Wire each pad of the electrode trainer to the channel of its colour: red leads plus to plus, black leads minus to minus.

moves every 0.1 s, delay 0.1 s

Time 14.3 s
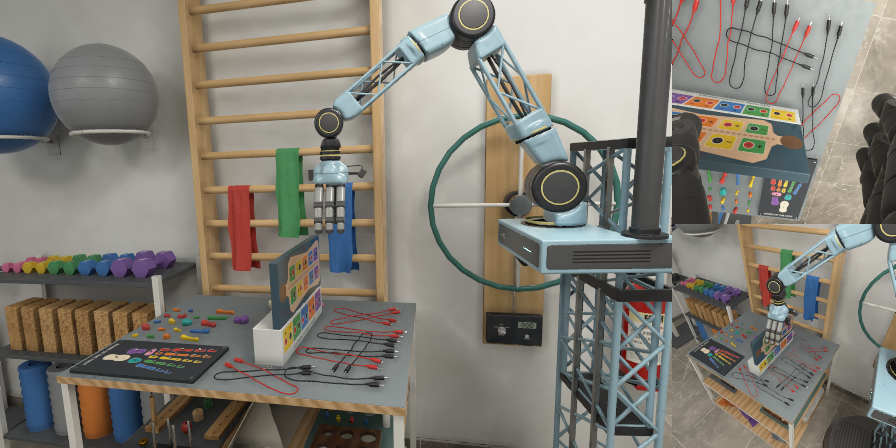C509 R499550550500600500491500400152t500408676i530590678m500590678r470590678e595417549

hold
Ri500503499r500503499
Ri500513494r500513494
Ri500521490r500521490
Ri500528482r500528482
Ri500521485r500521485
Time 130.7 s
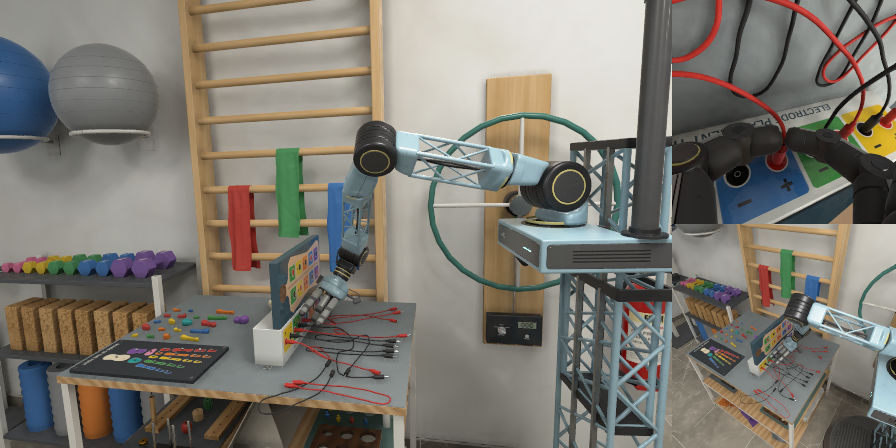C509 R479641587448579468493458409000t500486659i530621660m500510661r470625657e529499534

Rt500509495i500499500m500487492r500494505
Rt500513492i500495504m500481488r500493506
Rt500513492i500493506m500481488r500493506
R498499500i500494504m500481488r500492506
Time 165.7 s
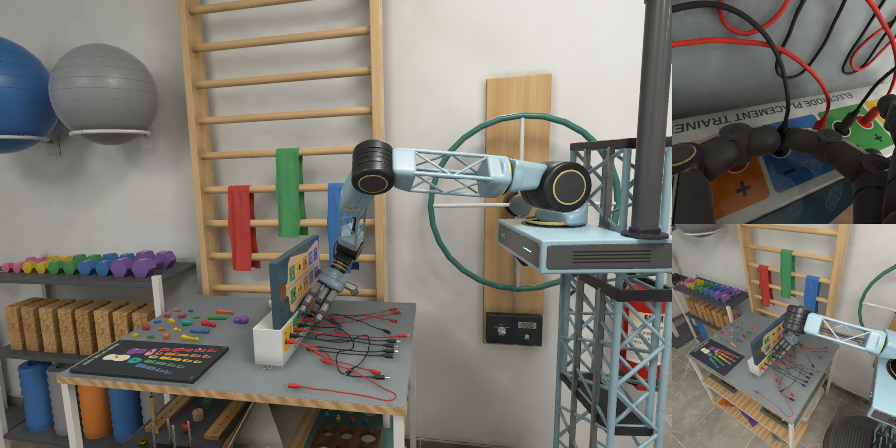C509 R478639599451580466495458409004t500484658i530594676m500512661r470594677e527512533

hold
R495500498t500520486m500471477
R494500499m500470477
R496499498
R497499498t500516490m500476483
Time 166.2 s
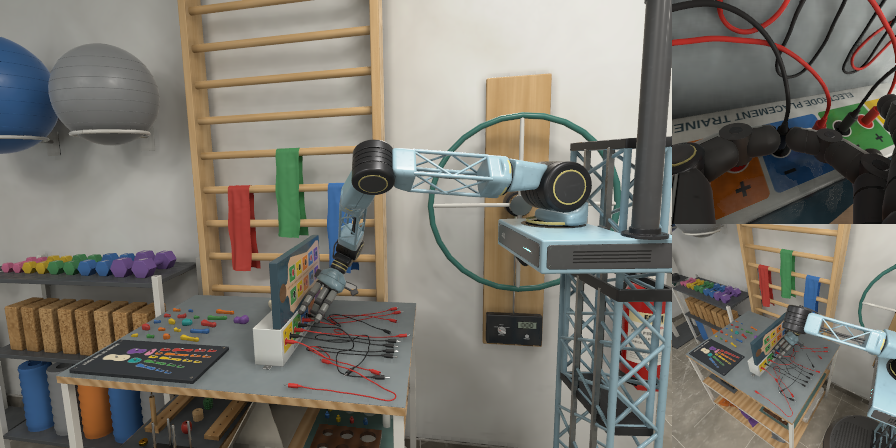C509 R478639599451580466495458409004t500484658i530594676m500512661r470594677e527512533

R498499498t500506497m500491495
Rt500499500m500500501
Rm500501500
Rt500499500
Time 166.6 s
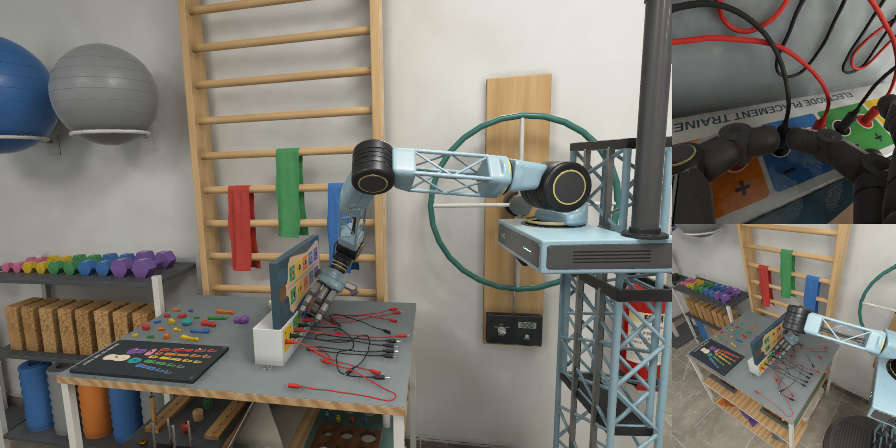C509 R478639599451580466495458409005t500484658i530594676m500512662r470594677e527511533

Rt500498500m500502500
Rt500496500m500504500
Rt500495500i500510495m500506500r500509496
Rt500497500i500517491m500505499r500522487
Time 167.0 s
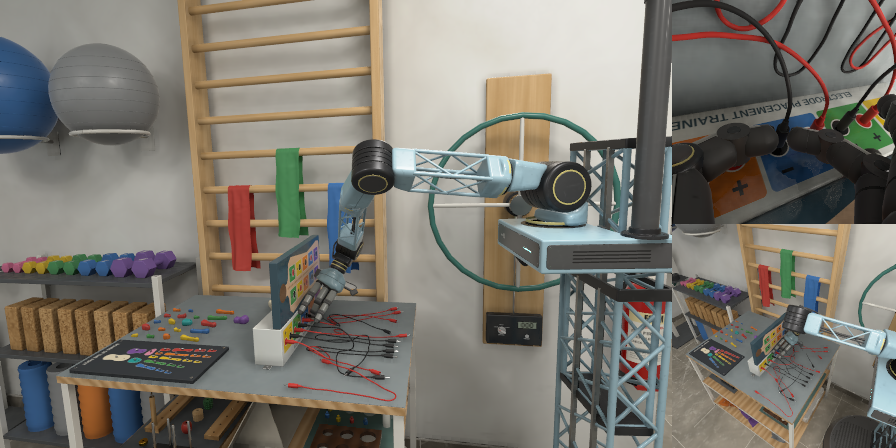C509 R478639599451580466496458409010t500481658i530594676m500514661r470594677e527512533

Rt500499500i500517491m500503499
R501501499500501500500t500501500i500516490m500501499r500520487
R507503497500503501500i500514490r500514490
R513506495500505501500i500512491
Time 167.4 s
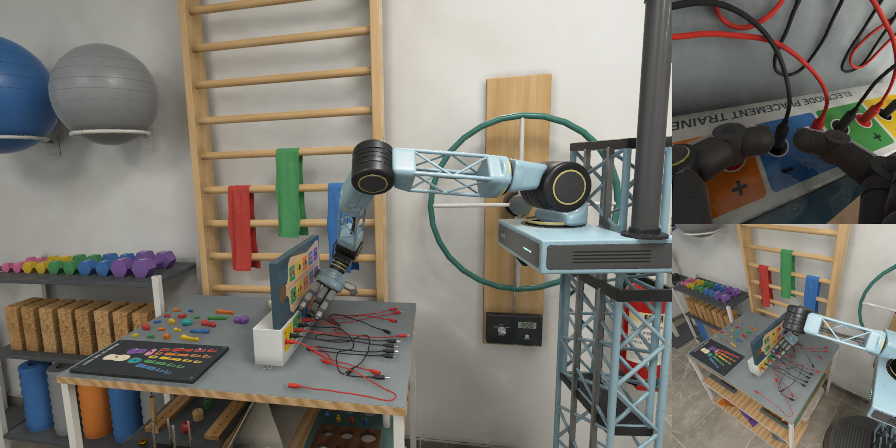C509 R478639598450580466495458409015t500480658i530614665m500518660r470618663e527511533

R511506495500504501500r500504496
R504504498
Ri500501499r500503497
R500501501r500503497
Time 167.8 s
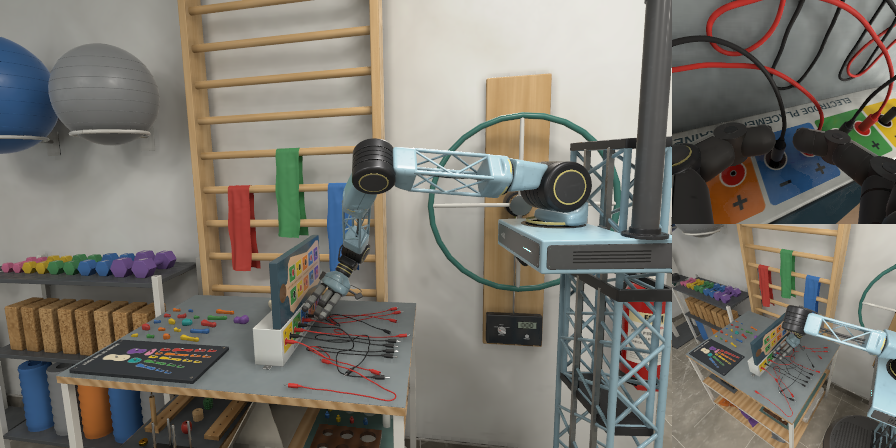C509 R481641597448579468492458410015t500480658i530623658m500518660r470620661e527511532

Rr500503497
Rt500503500m500496500r500504496
Rt500505500i500502498m500495500
Rm500495500r500505495
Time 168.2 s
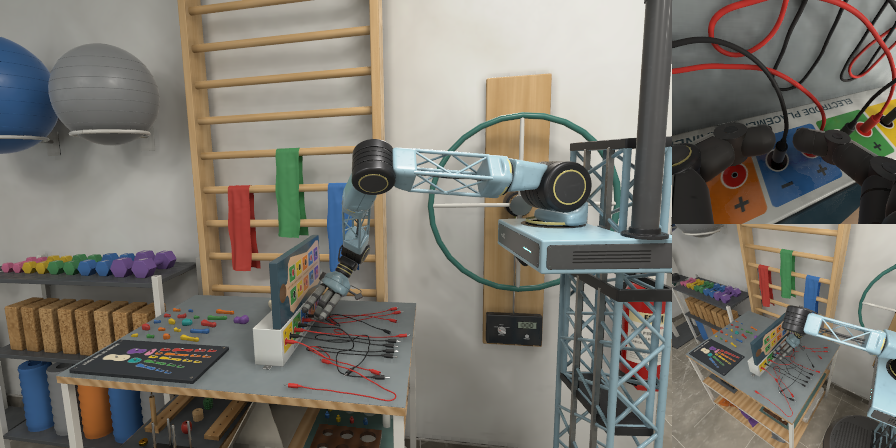C509 R481641597448579468492458410012t500481658i530623659m500517660r470620662e527511532

Rt500504500m500495500
Rt500504500m500495500
Rt500504500m500495500
Rt500500499m500499499
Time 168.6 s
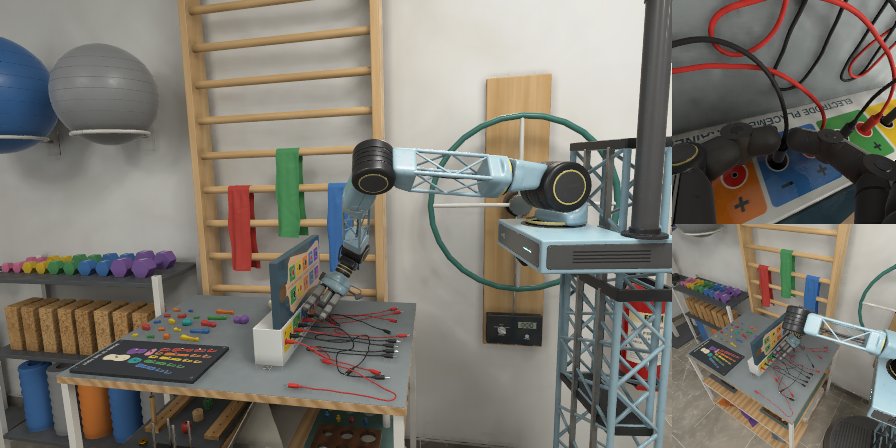C509 R481641597448579468492458409003t500485658i530622659m500512660r470619662e527511532

Rt500507495i500500499m500487492r500503497
Rt500515490i500497502m500476483r500499500
Rt500520487i500493505m500469477r500496503
R499499500i500493505r500495504
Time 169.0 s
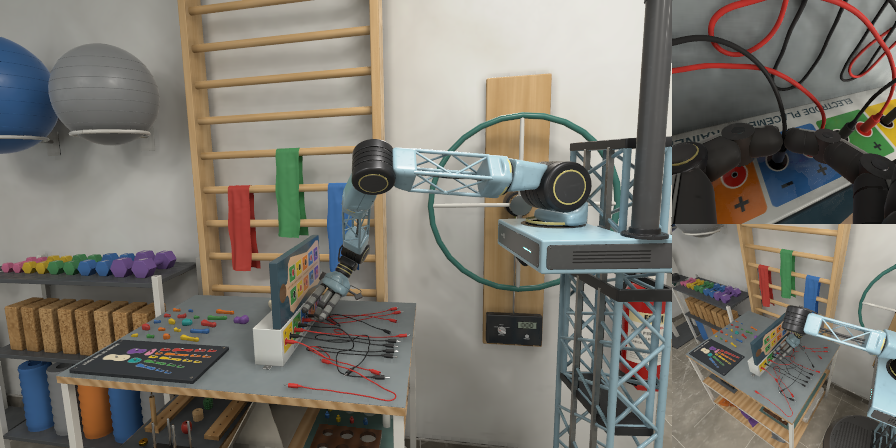C509 R481641597448579468492458409000t500487657i530617664m500509659r470616664e527511532

R496499501t500518488i500495503r500496503
R493498501i500498501m500471479r500497502
R490499501i500501499
R489499501i500503498r500499501
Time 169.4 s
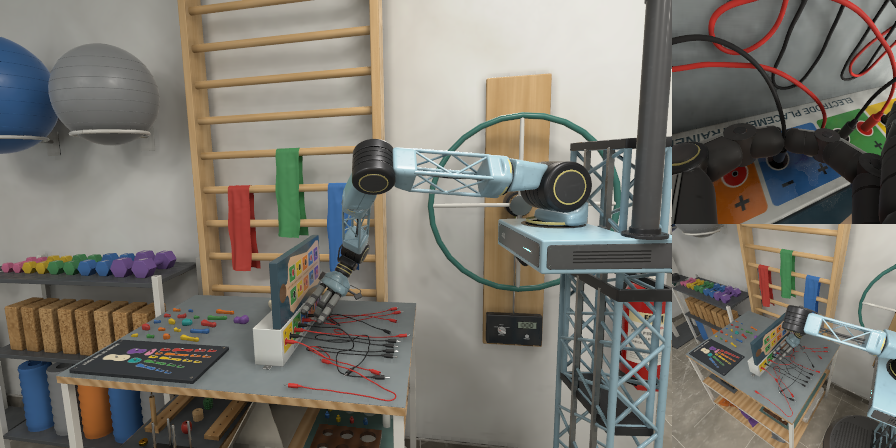C509 R480641597448579468492458410000t500488656i530605672m500509659r470608670e527511532

R489499502
R490498502
hold
R492498501
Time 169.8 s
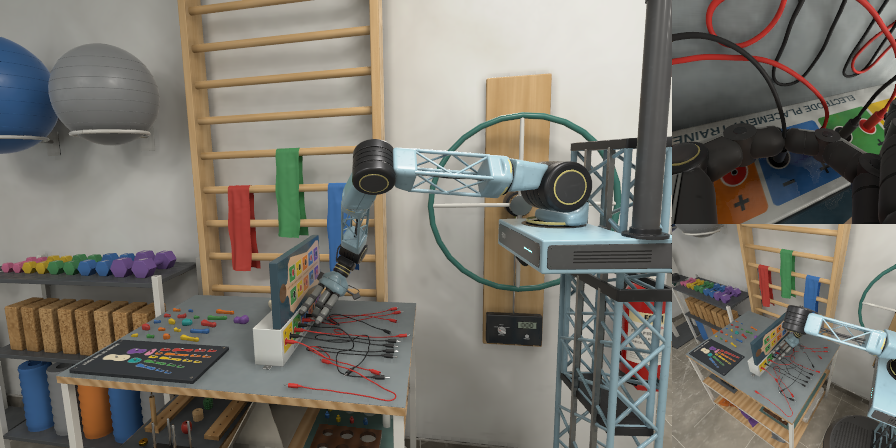C509 R479641598448579468491458410000t500488656i530605673m500510659r470608670e527512532

R496498500
R499498500e500501497
R502498499
R503499499
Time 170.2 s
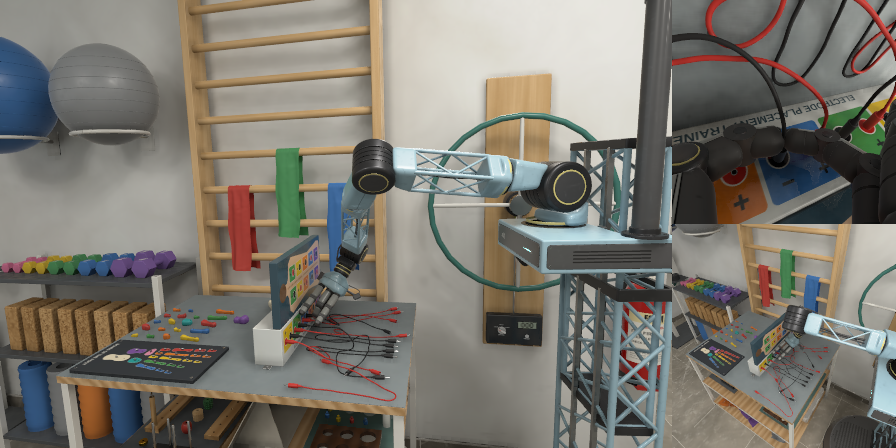C509 R480641597447579469492458409000t500488656i530605672m500509659r470608670e527512531

R503499499
hold
hold
Rt500516490i500505496m500474481r500501499
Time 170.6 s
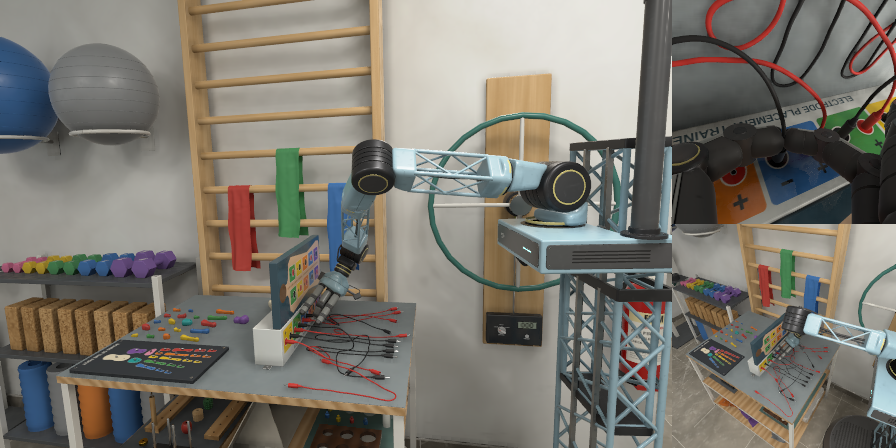C509 R480641597448579468492458410000t500488657i530605672m500509659r470608670e527512531

Rt500506495m500487491r500508494
Rt500495500i500513490m500503499
Rt500492501i500521483m500509501r500511492
Rt500492501m500511501r500510491
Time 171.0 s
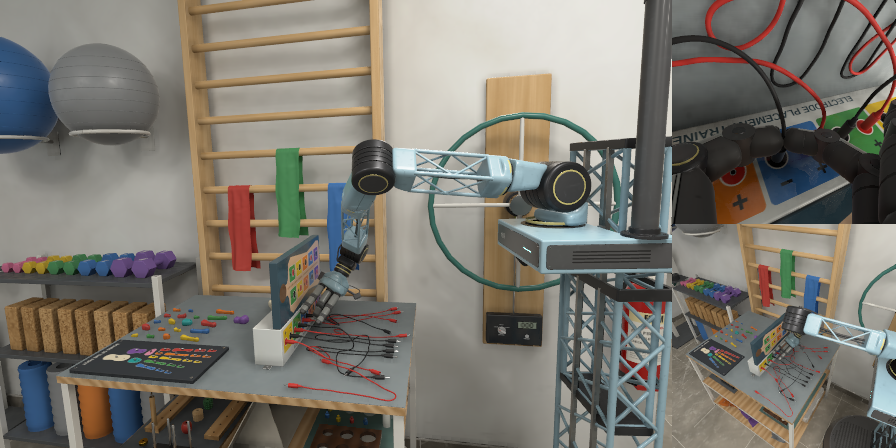C509 R480641597448579468492458410000t500486657i530605672m500509659r470613666e527512531

Rt500493501r500509492
Rt500497500m500504500
Ri500508493m500500499
R503497499t500501500i500505496m500499500
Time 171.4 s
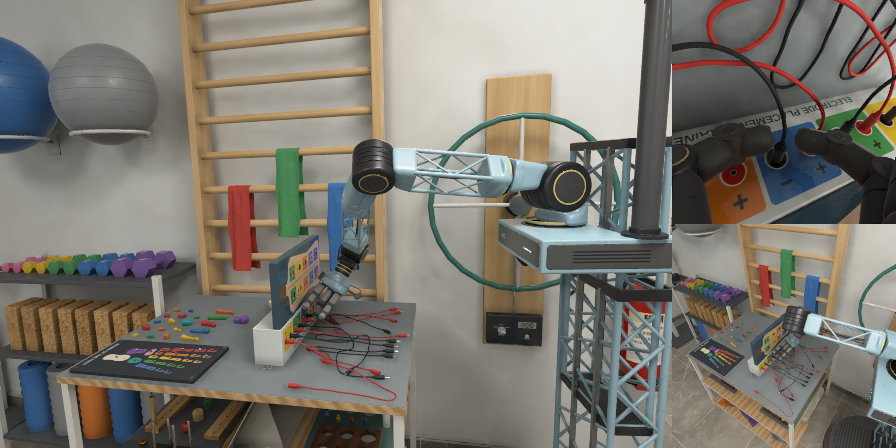C509 R481641597448579468492458409018t500479658i530620661m500520660r470624657e527511531

R509492497i500505496m500499500
R519487490501500500500i500501499
R530483480502500500500
R535484465503501499500i500501499e509477462
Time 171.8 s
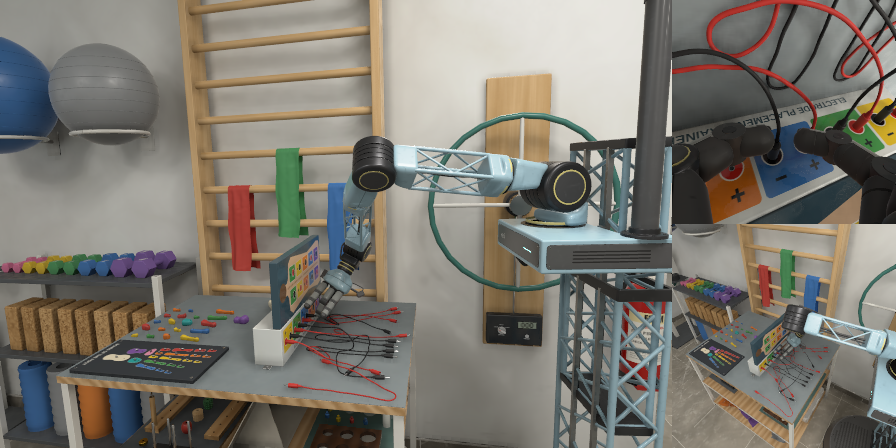C509 R486637595448579469492459409016t500479658i530624658m500519660r470624657e528506527

R533490453504501498500e512479449
R523496442504502497500e516482438
R511500437505502497500e520484433
R500500434506502497500e526483430
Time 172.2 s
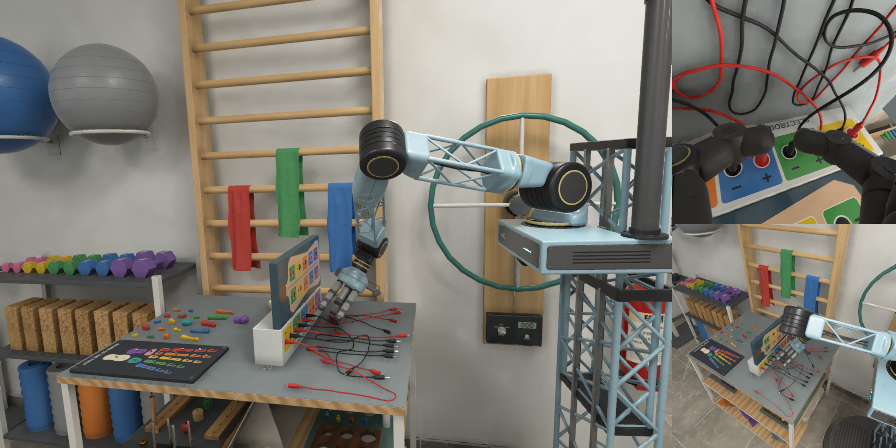C509 R496634579449582474489464407016t500480658i530623659m500519660r470624657e532500511

R492501434507502497500e530484432
R487500434507503497500e535484434
R486500434507503497500e537484440
R485500435506503497500e538485445
